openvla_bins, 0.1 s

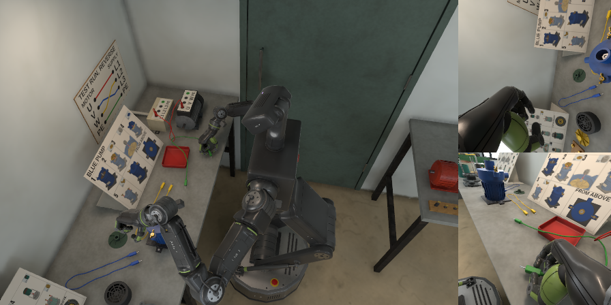R -98 9 1764, 20 89 41, -94 30 -19, 2, tips 17 35 106, 18 58 107, 7 45 63, -10 43 55, -22 42 51. L -329 275 1121, -36 85 40, 75 51 -41, 8, tips 17 -30 106, 18 -64 108, 6 -43 75, -10 -40 66, -21 -39 60. Base. Camera 2220, -3 -61 -80

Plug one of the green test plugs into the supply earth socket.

128 129 129 128 128 128 0 128 128 128 128 128 128 128 128 128 128 128 128 128 128 128 128 128 128 128 128 128 21 128 128 128 128 128 128 128 128 128 128 128 128 128 128 128 128 128 128
